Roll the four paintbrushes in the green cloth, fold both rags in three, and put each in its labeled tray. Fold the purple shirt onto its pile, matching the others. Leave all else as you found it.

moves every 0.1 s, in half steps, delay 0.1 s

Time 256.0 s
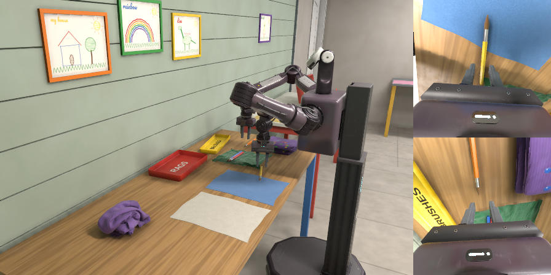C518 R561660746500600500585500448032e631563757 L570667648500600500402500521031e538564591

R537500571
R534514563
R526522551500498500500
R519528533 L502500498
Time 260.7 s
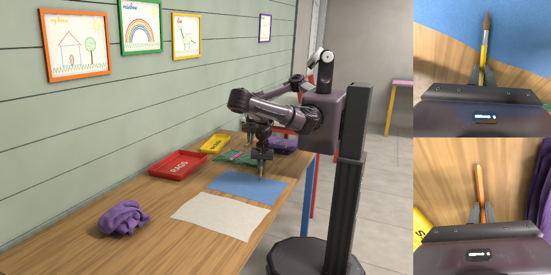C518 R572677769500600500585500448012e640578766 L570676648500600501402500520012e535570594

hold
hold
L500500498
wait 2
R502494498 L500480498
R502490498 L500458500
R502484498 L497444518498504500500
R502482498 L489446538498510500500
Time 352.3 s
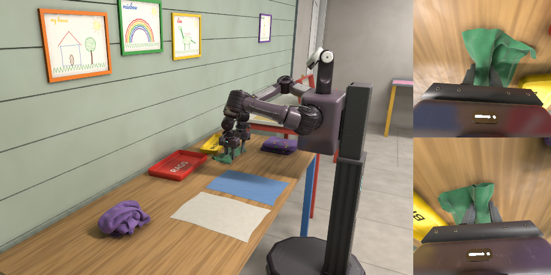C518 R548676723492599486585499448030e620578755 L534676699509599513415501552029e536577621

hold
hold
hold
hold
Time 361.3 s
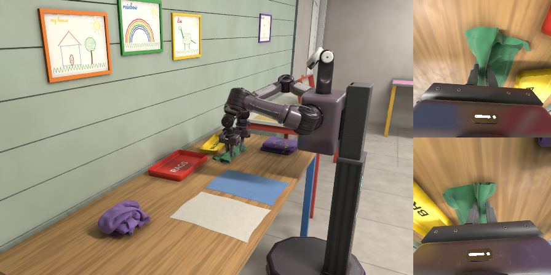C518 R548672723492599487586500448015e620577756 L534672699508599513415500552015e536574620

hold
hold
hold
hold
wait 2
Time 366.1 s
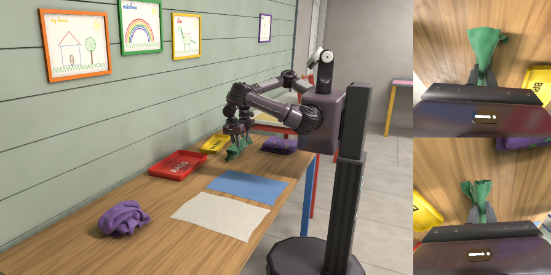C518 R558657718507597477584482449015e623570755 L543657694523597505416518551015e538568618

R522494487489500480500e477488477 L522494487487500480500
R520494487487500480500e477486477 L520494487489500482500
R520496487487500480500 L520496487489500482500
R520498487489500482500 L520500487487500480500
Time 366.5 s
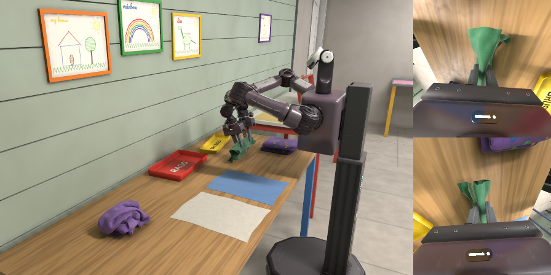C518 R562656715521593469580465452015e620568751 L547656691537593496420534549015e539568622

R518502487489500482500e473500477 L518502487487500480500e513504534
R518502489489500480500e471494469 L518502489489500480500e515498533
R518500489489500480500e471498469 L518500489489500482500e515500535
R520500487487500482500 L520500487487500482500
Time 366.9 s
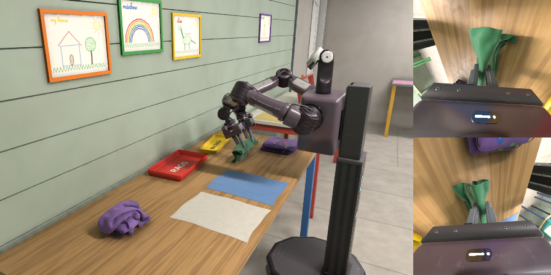C518 R565656713534586461574450455015e615567747 L551656689550586488426550545015e541568628

R518504489487500482500 L518504487487500482500
R510514496491500484500 L510514494491500484500
R498524500494500488500 L498526500494500488500
R480530511500500500500 L478532511500500500500
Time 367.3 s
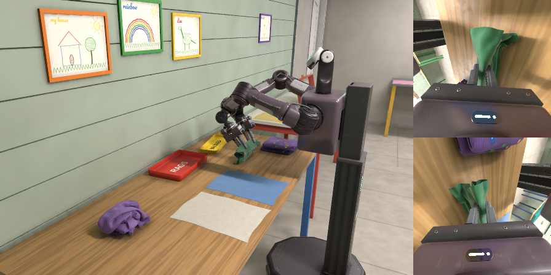C518 R568658712544577455567438460015e609569742 L553658688561578482433562541015e544570635

R467534521508500512500 L467532519507500514500
R467526521513500518500 L467526521511500520500
R473518517513500520500 L471518517513500520500
R477512515513500522500 L476512513513500520500
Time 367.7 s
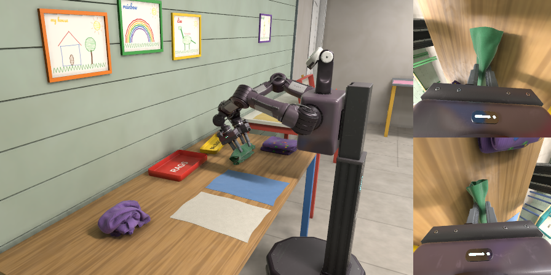C518 R561665716538583459572446457015e606573739 L546665692553583486428554544015e544574638

R478510513513500520500 L478508511513498520500
R480508513511500520500 L480508511511498520500
R482506511511500520500 L480508511511500520500
R484506511513500520500 L484506509513500520500
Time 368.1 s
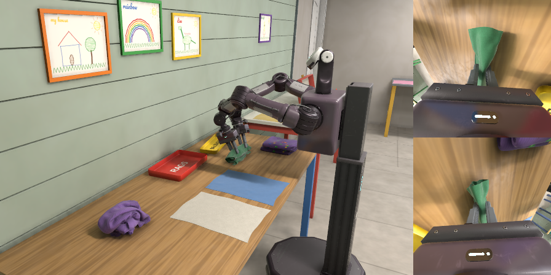C518 R555667719525591467579461453015e610573744 L541667695541591493421539547015e541574633

R486506509513500520500 L486504507513500520500
R488504506511500520500 L488504506513500520500
R490504506511500520500 L488504506511500520500
R490504506511500518500 L490504506511500518500
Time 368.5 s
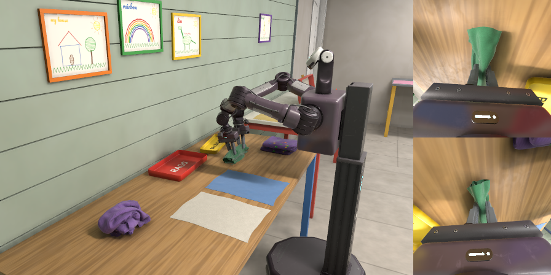C518 R552669721511596475584478450015e614573749 L537669697527596502416522550015e539573627

R492502506511500516500 L490504504511500516500
R494502504508500512500 L492502502508500512500
R496502502506502508500 L496500502504500508500
R498500500502500506500 L498500500502500506500
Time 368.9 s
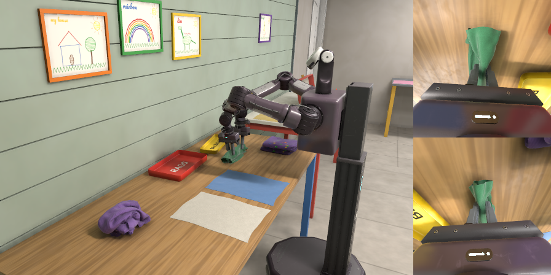C518 R550670722500598481585490449015e618572752 L535670698517598508415510552015e538573623

R500498500500500502500
hold
hold
hold
hold
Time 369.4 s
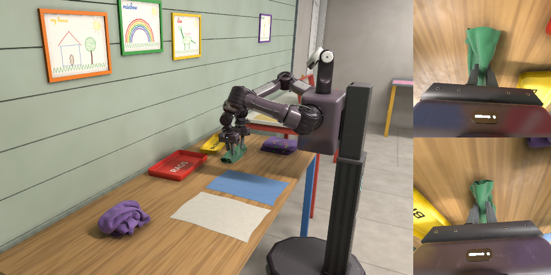C518 R550670722499598482585491448015e619572753 L535670699515598509415508552015e537573623

hold
L502500498
hold
hold
hold
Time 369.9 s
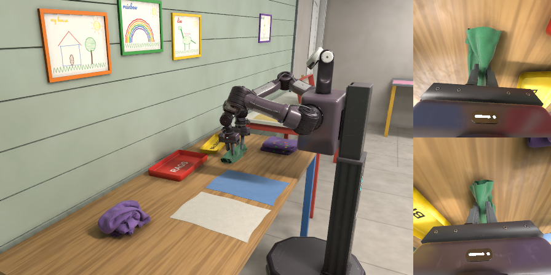C518 R550670722499598482585491448015e619572753 L535670699515598509415508552015e537573623

R504500498509500514500 L504498496508500512500
R508500498517500525500 L506498494517498525500
R510498496521500531500 L510496494519498531500
R508498496521500531500 L508498494519500531500
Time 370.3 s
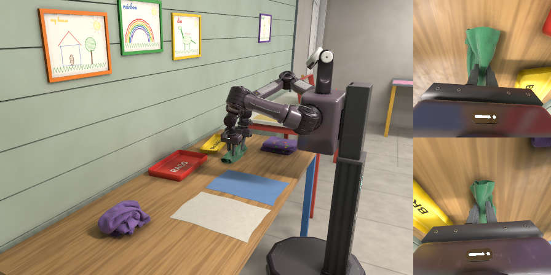C518 R550670722487599490585506448015e622572755 L536670698503599517414494551015e536572618

R508500496519500531500 L506500496519500531500
R508502498519500531500 L506500496519500531500
R508502498519500531500 L506500496519500531500
R508500496519500531500e508502506 L506500494517500531500e502496500
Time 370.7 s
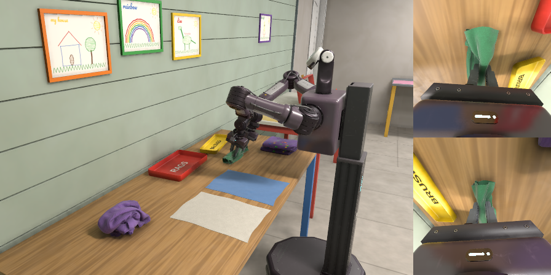C518 R552670721463593504581534451015e629571759 L537670697480593531419466548015e535571612

R508500496519500531500e502504502 L506500494519500531500
R508500496519500531500 L506502496519500531500
R508504496519500529500e498528508 L508504496519500531500
R506504496519500529500e498538510 L508502496519498531500
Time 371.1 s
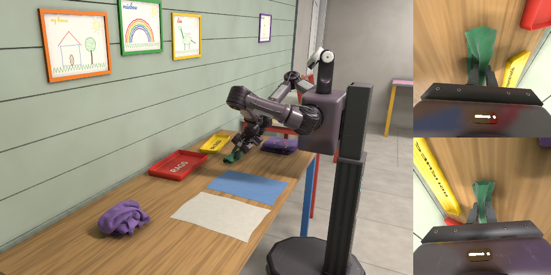C518 R553671721442580516569559458015e630572760 L538671697459580543430442542015e536571613

R506502496519500529500 L508502494517498529500
R508502496517500529500e502534508 L508502496517500527500
R506502494515498525500e504536512 L506502496515500523500
R506502496513500520500 L506500496513500520500
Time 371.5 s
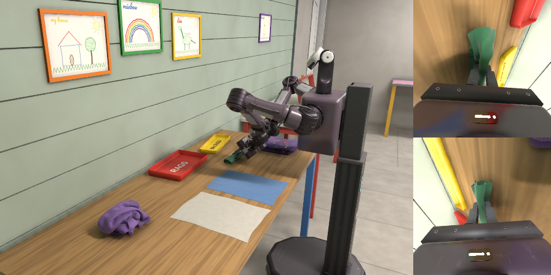C518 R554672720427563525555577467015e630580762 L540671696443563552445423533015e536575619

R504500498508500512500 L502500498508500512500
R502498498
L500498498
hold
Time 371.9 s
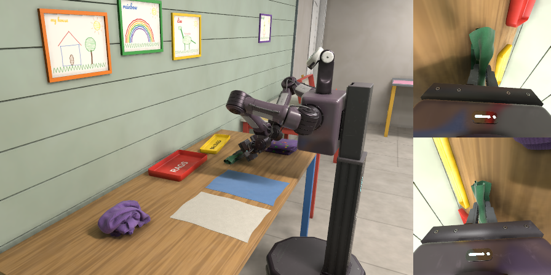C518 R555672720422556528549582471015e629581762 L540672696439557555451418529015e536578622

hold
hold
hold
R504496498500500500515 L504496496500500500515
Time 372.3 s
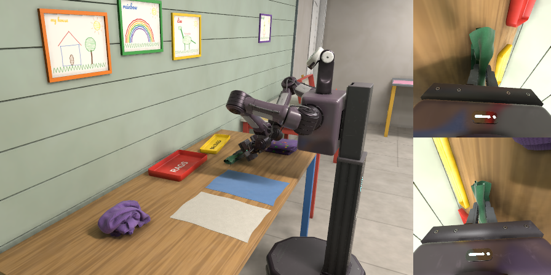C518 R555672720422556528549582471015e629581762 L540672696439557555450418530015e536578622

R508494496 L506494496
R508492494 L508492494
R508494496 L510492494
R506494496
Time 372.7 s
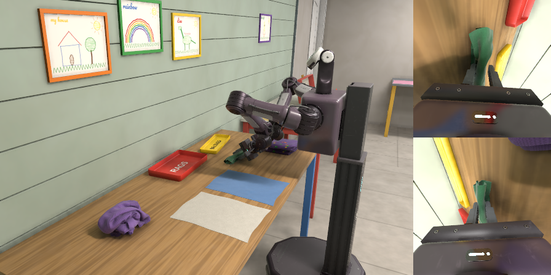C518 R556671719422556528549582471016e630582763 L541671695439557555451418530030e536578622

hold
hold
hold
hold
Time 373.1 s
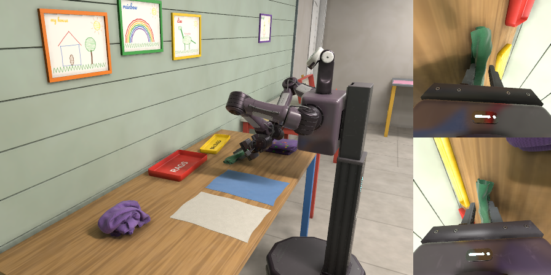C518 R556671719422556528549582471030e630582763 L542670695439557555450418530030e536579622

hold
hold
hold
L504498500
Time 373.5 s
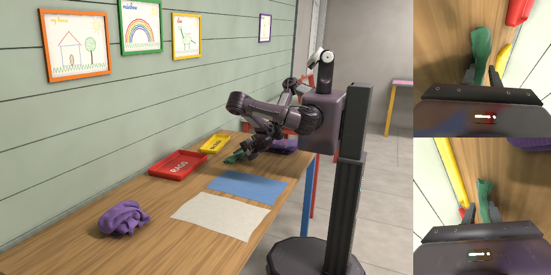C518 R556670719422556528549582471030e630582763 L542670695439557555450418530030e536579622

hold
hold
hold
hold
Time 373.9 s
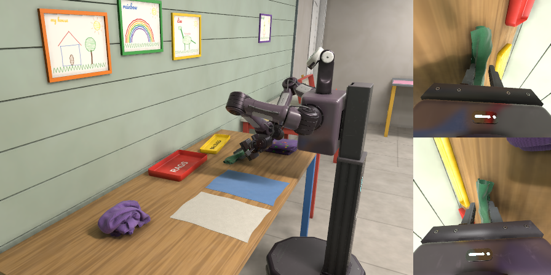C518 R556671719422556528549582471030e630582763 L542670695439557555450418530030e536579622

R514486487496500494520 L516484491496500494520
R523474481491500486500 L525472483492500488500
R522472491487500482500 L517472481489500482500
R512478500485500479500 L505480486489500476500
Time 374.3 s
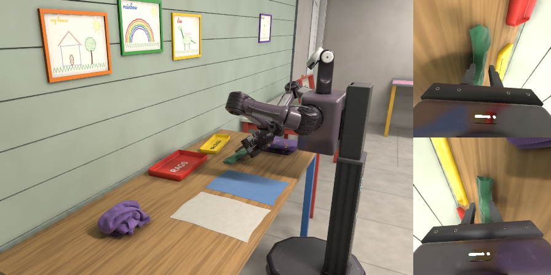C518 R559667717426563525554577467038e635588766 L545667693443563553446423533031e535579619

R504486504485500477500 L496486488489500474500e496474440
R498490506483500477500 L490490490487502474500e498478444
R496490508483500477500 L488490492487502474500
R498490508483498479500 L488488492489502474500
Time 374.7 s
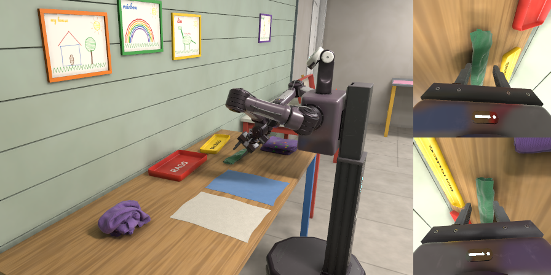C518 R560664718438577516567562459050e640587768 L543664691457577547432438540050e534573607

R498490506483498479500 L488490492489502474500
R498488506483498479500 L488488492489502474500
R498488506481498477500 L488490490487500474500
R498490508481498477500 L490490490487502474500
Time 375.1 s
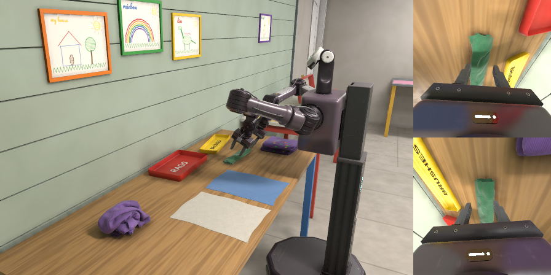C518 R559662720452588505576544453050e642584768 L540662689474588540422456545050e534572598

R498490508483500479500 L490488490489502474500
R498488508483498479500 L490488490489502474500
R498486506483498477500e484486493 L490488490487500474500e502494504
R500486506483498479500 L490488490487500474500e502492512
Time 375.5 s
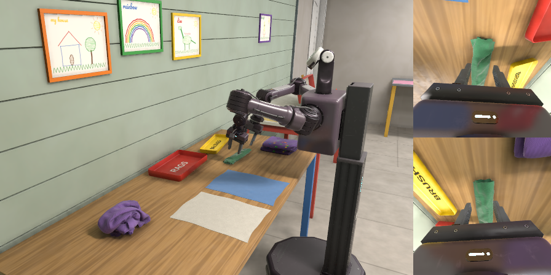C518 R558660722468594492583523449050e642583768 L538660687492594532416477549050e534572594

R500488506485500481500 L490486492489502476500
R500488506485500483500 L492488492491502478500
R500490504487498484500 L494492494491500484500
R500494502492498488500 L496494496494500488500
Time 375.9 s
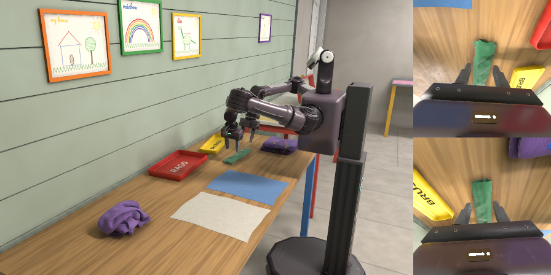C518 R558657723483597481585505448050e638581766 L535657686509597524414495551050e535571596

L500496496
R502498500 L500498496500500498500
L502498498
hold
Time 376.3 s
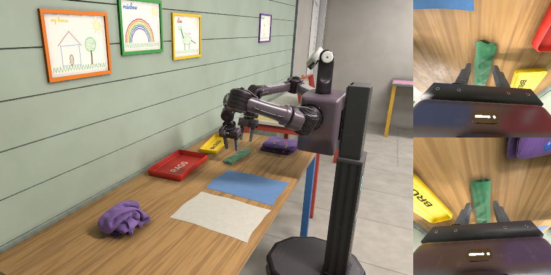C518 R558657724486597478586500449050e636580765 L535657685514597522414500551050e535571597

R500502498502500500524 L504502504500500502523
R494518490506502496500 L511516520494500504500
R487534484510502494500 L519530535490502506500
R485544485512500494500 L520538543488502506500
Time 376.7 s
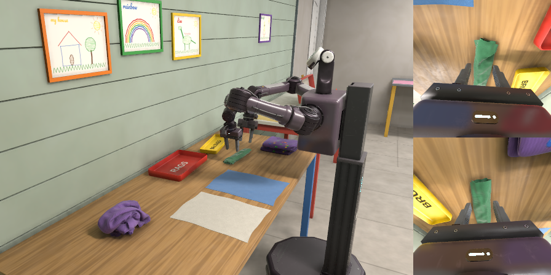C518 R557660722488597481585500448051e634581764 L536659688512597520414500551050e535571600

R487546486510500494500 L520542541490500506500
R494546488506500496500 L515548527494500504500
R500544492 L508552512
R502528498 L504534502500500502500e501514518
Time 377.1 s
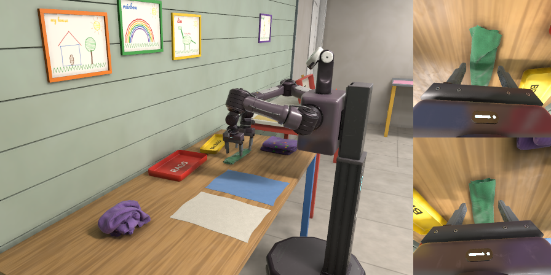C518 R554670720492599487586500448074e625584760 L539670696509599513415501552073e535574615

L502512498
hold
R502498498
hold
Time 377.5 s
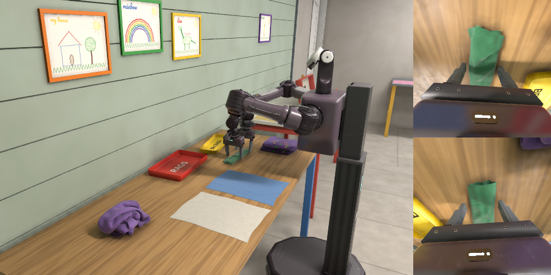C518 R554673720492599487586500448074e624586760 L540673696508599513415500552073e535576617

hold
hold
L500498500
hold
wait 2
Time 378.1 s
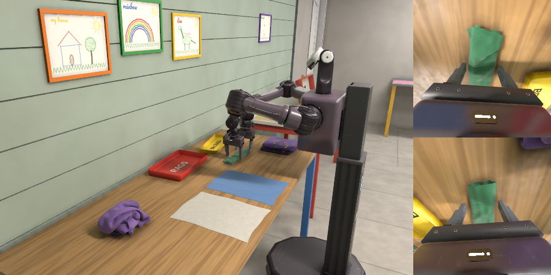C518 R554673720492599487586500448074e624586760 L539673696508599513415500552073e535576617

R500504498 L502504498
R500512498 L502512496
R500514498 L502514496
R500512498 L502512498
R502508500 L502506498
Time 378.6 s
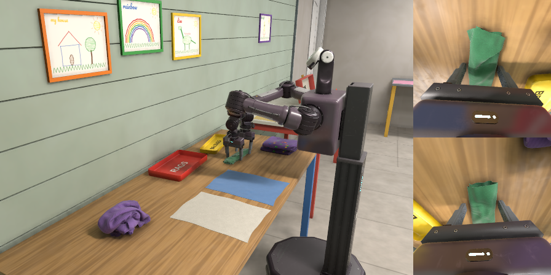C518 R554675720492599487586500448074e624587760 L540675696508599513415500552073e535577617

L502502498
hold
R502498498
R502498498500500500497 L502498498500500500497
L502498498500500500496
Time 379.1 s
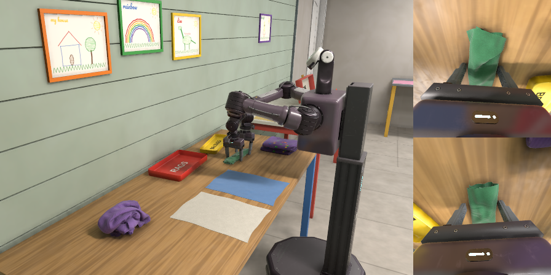C518 R554676720492599487586500448074e624587760 L540676696508599513415500552073e535578617

hold
hold
R502498498500500500497 L500498498500500500497
hold
R502498498500500500497 L502500500500500500497
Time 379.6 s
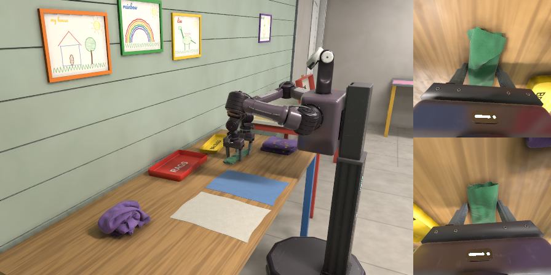C518 R554676720492599487586500448068e624587760 L540676696508599513415500552066e535578617

L502500500
R500500500500500500497 L502498498500500500497
hold
R502498498500500500497 L502498498500500500497
